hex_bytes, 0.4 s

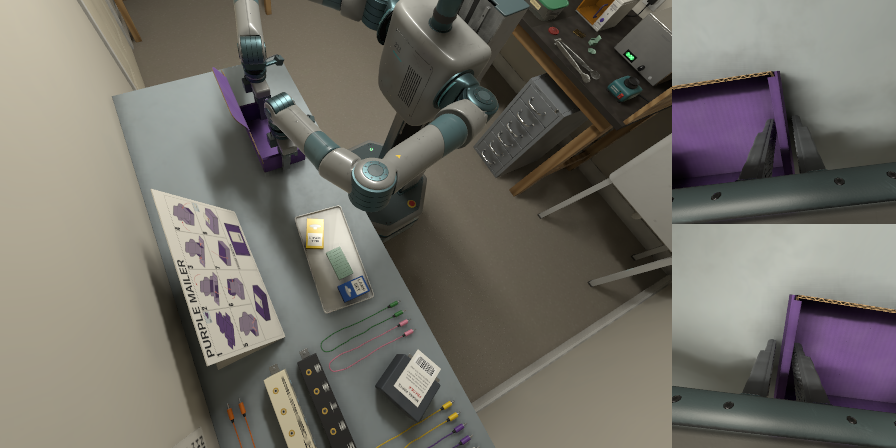R -170 941 813, 0 100 0, 42 0 -91, 24. L -75 941 609, 0 100 1, 42 1 -91, 24. Base. Camera 960, 10 92 38, 99 -11 0

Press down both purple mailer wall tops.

8057B8467800800800CFA80C83745C800800800D02800800800
